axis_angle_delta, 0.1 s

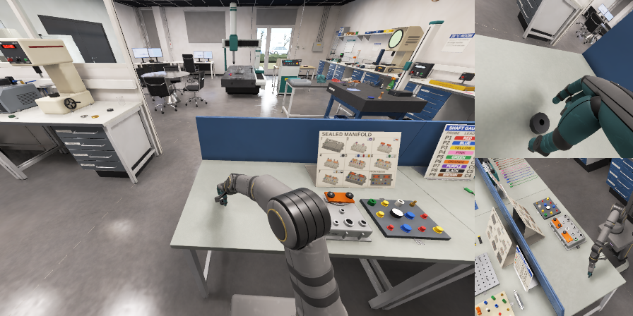R 520 262 38, -4 6 -100, 86 51 0, 41, tips 12 3 105, 12 76 106, 6 36 62. Base. Camera 27 164 639, 81 4 -59, 5 -100 0

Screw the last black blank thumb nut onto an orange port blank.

position: 0.1 0.0 0.3; rotation: -0.86 -0.51 0.02 3.8; thumb: 0.0 0.0 0.0; index: 0.0 0.0 0.0; middle: 0.0 0.0 0.0
base: 0.0 0.0 0.0
